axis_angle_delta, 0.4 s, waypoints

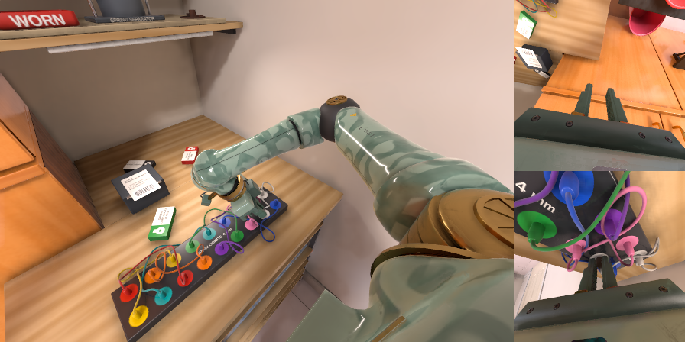R 411 -293 44, -25 -47 -84, 89 -45 -1, 11. L 486 267 322, 50 0 -87, -1 100 0, 26. Base. Head -42 41. Camera 167 -57 493, 56 -50 -66, -67 -74 0

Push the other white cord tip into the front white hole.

right position: 0.1 0.0 0.1; rotation: -0.68 0.66 -0.33 0.2; gripper: 2.3
left position: 0.0 0.0 0.0; rotation: -0.83 -0.55 -0.05 0.1
base: 0.0 0.0 0.0
